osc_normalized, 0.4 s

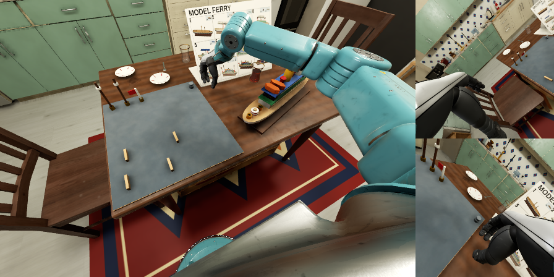R 676 -268 90, -1 0 -100, 99 12 -1, 32, tips 15 23 124, 24 70 125, 7 69 126. L 417 380 400, 0 0 -100, -100 0 0, 96, tips 15 12 123, 21 -106 124, 4 -106 125. Base. Head -26 54. Camera 202 -32 440, 52 -25 -81, -43 -90 0

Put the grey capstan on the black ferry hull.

[0.502, 0.189, -0.099, 0.001, -0.009, -0.324, 0.45, 0.001, 0.017, -0.004, 0.000, -0.013, -0.001, 0.000, -0.017, -0.007, 0.000, 0.000, 0.000, 0.000, 0.000, 0.000, -1.00, 0.000, 0.000, 0.000, 0.000, 0.000, 0.000, 0.000, 0.000, 0.000, 0.000, 0.000, 0.000, 0.000, 0.000]
